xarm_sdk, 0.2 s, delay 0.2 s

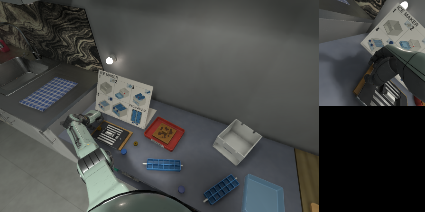R 814 188 48, 9 -5 -99, 86 -49 10, 38, tips 23 29 148, 31 86 150, 8 86 150, -14 49 80. Base. Head -18 47. Camera 110 -24 881, 65 -21 -73, -31 -95 0
arm.set_servo_cartesian([813.9, 188.3, 47.9, 174.2, -0.1, 60.2])
arm.set_gripper_position(282)
arm.move_thumb(23.1, 28.8, 148.3)
arm.move_index(30.9, 86.2, 150.2)
arm.move_middle(8.3, 85.9, 149.7)
arm.move_ring(-13.5, 48.7, 79.9)
base.move(0.0, 0.0, 0.0)
head.move(-18.0, 47.1)

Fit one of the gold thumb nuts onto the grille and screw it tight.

arm.set_servo_cartesian([781.7, 174.0, 44.7, 179.6, 0.0, 63.7])
arm.set_gripper_position(225)
arm.move_thumb(19.2, 31.4, 148.5)
arm.move_index(30.9, 81.2, 150.2)
arm.move_middle(8.3, 80.9, 149.7)
arm.move_ring(-13.6, 49.0, 79.4)
head.move(-17.9, 47.1)
